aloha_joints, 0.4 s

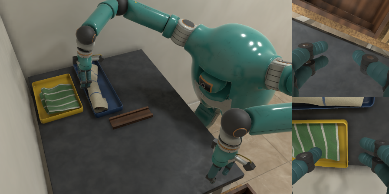R joints 127 89 -96 94 95 -89 -39, 538 -413 196, 11 -20 -97, 36 92 -15, 50, tips 0 -34 145, 12 34 147, -12 33 147. L joints 137 78 -105 96 -66 84 41, 520 270 205, 1 -1 -100, 100 0 1, 32, tips 0 25 146, 12 -24 146, -12 -24 147. Torso joints 407. Base. Camera 991 427 932, -52 -52 -67, -71 71 0
[2.393, 1.353, -1.829, 1.678, -1.147, 1.472, 0.722, 0.26, 0.000, 0.025, 0.146, 0.012, -0.024, 0.146, -0.012, -0.024, 0.147, 2.211, 1.545, -1.680, 1.647, 1.664, -1.553, -0.674, 0.40, 0.000, -0.034, 0.145, 0.012, 0.034, 0.147, -0.012, 0.033, 0.147, 0.407, 0.000, 0.000, 0.000]

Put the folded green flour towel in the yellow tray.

[2.394, 1.354, -1.829, 1.680, -1.148, 1.472, 0.724, 0.26, 0.000, 0.025, 0.146, 0.012, -0.024, 0.146, -0.012, -0.024, 0.147, 2.215, 1.547, -1.673, 1.652, 1.676, -1.564, -0.671, 0.40, 0.000, -0.034, 0.145, 0.012, 0.033, 0.147, -0.012, 0.033, 0.147, 0.407, 0.000, 0.000, 0.000]
